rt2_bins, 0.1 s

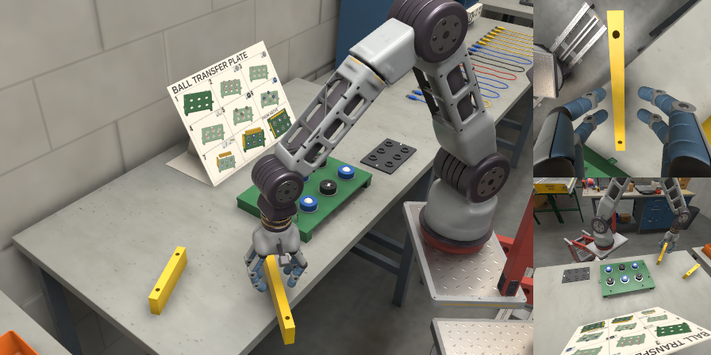R 744 232 71, 0 0 -100, 97 22 0, 44, tips 18 -30 147, 18 30 146, -18 30 146, -18 -30 147. Base. Camera 751 1018 892, 1 -81 -58, -100 -2 1

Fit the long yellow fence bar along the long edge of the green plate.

0 127 129 123 128 128 127 185 128 128 128 128 127 128 128 128 128 128 129 128 128 128 128
